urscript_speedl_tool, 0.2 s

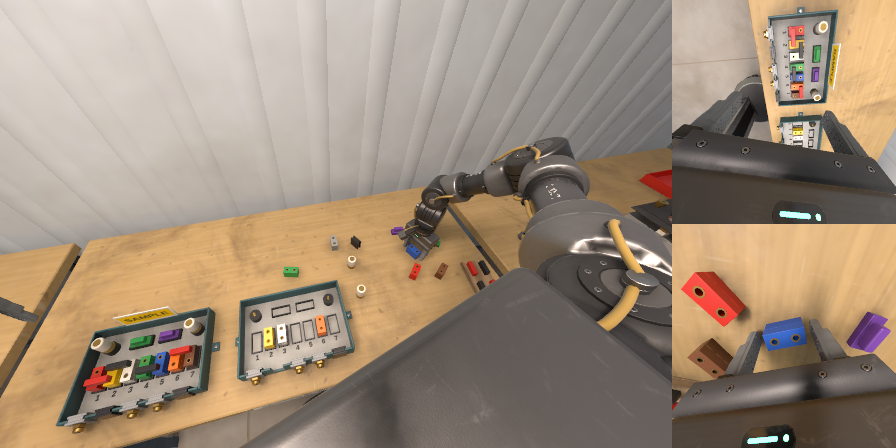R 293 732 510, 0 100 0, -58 0 82, 67. L -506 385 79, 0 100 0, 7 0 100, 110. Base. Head -28 49. Camera 758, 0 75 66, 100 0 0

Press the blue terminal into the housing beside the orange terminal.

speedl(in_tool([-0.002, 0.002, -0.001, 0.00, 0.00, 0.00]), a=5) # right
rq_move(192) # right
speedl(in_tool([0.000, 0.000, 0.000, 0.00, 0.00, 0.00]), a=5) # left
rq_move(0) # left
set_base([0.000, 0.000, 0.00])
set_head([0.00, 0.00])
